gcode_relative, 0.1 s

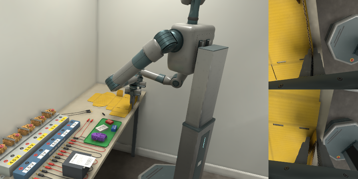R 544 -93 25, -8 16 -98, -89 -46 0, 21. L 464 50 21, 0 1 -100, -88 -47 0, 3. Base. Camera -667 1284 860, 62 -69 -38, -72 -69 7

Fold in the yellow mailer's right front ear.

T1 G91 G1 X-5.4 Y10.6 Z0.4 A2.1 B1.1 C0.0 S20.7
T2 G91 G1 X0.0 Y0.0 Z0.0 A0.0 B0.0 C0.0 S0.3
